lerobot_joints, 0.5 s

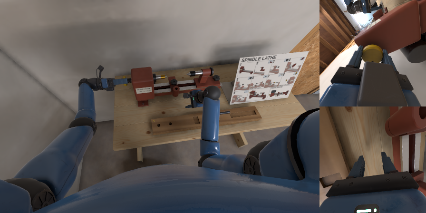R joints 14 2 111 21 -94 78, 512 -245 824, 38 27 -88, 92 0 40, 50. L joints 12 38 43 88 -102 130, 630 108 944, 0 -100 0, 66 -1 -75, 56. Torso joints 624. Base. Camera 96 -10 1533, 50 -7 -86, -14 -99 0
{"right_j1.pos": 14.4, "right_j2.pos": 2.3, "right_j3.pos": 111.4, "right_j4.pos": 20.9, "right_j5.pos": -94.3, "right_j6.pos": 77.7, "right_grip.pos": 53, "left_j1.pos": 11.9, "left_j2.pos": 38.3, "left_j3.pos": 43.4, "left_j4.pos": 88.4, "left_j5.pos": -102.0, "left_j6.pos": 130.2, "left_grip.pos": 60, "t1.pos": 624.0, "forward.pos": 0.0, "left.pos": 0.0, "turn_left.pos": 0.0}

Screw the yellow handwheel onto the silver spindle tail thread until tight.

{"right_j1.pos": 14.4, "right_j2.pos": 2.4, "right_j3.pos": 111.4, "right_j4.pos": 20.9, "right_j5.pos": -94.4, "right_j6.pos": 77.7, "right_grip.pos": 53, "left_j1.pos": 11.8, "left_j2.pos": 38.5, "left_j3.pos": 42.9, "left_j4.pos": 88.4, "left_j5.pos": -102.1, "left_j6.pos": 84.5, "left_grip.pos": 49, "t1.pos": 623.9, "forward.pos": 0.0, "left.pos": 0.1, "turn_left.pos": 0.0}
